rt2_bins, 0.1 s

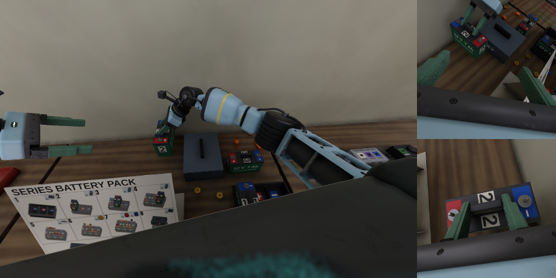R 600 87 181, 11 69 -71, 99 -15 0, 48. L 447 259 337, 36 -74 -57, -90 -43 -1, 110. Base. Camera 125 -17 613, 64 -14 -75, -22 -98 0

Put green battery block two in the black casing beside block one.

0 128 128 128 128 128 128 167 128 128 128 128 128 128 0 128 128 128
